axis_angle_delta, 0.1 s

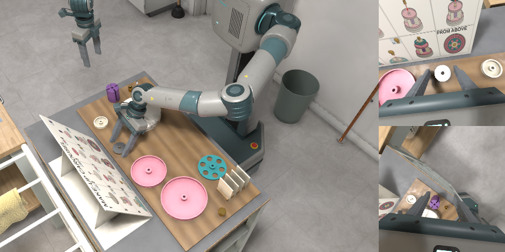R 685 -211 192, 0 0 -100, -86 -51 0, 75. L 785 127 29, 50 0 -87, 0 -100 0, 76. Base. Camera 1101 863 1175, -42 -45 -79, -78 62 6

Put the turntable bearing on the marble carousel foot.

right position: 0.0 0.0 0.0
left position: 0.0 0.0 -0.3; rotation: -0.12 -0.99 -0.08 0.1
base: 0.0 0.0 0.0
